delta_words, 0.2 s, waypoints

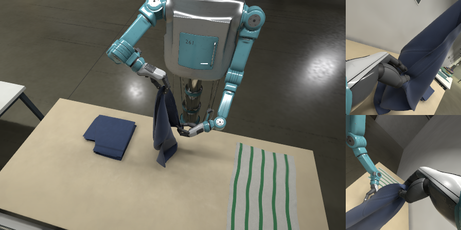R -41 604 593, 24 97 -10, 89 -26 -37, 0, tips 16 45 121, 16 58 125, 4 57 124. L 41 907 606, -85 24 47, 48 0 87, 0, tips 18 -43 122, 24 -56 125, 4 -51 123. Base. Camera 1951, 0 80 60, 100 -1 0

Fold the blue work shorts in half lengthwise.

R up 1t502521489i503480491m500491496 L right 0t501475487i495520490m501506497 B500500500
